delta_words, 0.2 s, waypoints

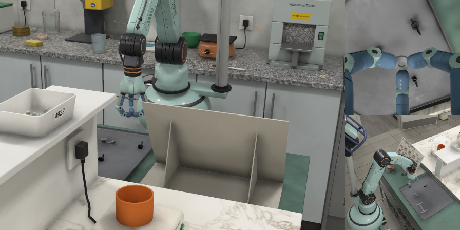R -119 621 1650, 0 100 -1, 15 0 -99, 16, tips 0 -17 132, 13 8 132, -13 8 132. Base. Camera 741, 1 35 94, 100 -3 0

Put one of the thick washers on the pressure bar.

R right 47 up 21 near 13 tipaway 0 close 15t500502498i496498497m503498497 B500500500
